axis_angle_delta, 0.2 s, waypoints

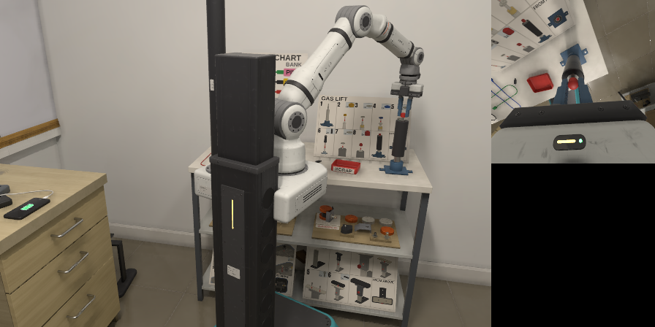R 660 -208 249, 0 1 -100, -1 -100 -1, 19. Base. Camera -992 -607 606, 76 55 -34, 58 -81 0

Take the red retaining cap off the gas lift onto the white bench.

position: 0.0 0.7 2.5; rotation: -0.69 -0.72 -0.09 0.2; gripper: 0.0
base: 0.0 0.0 0.0
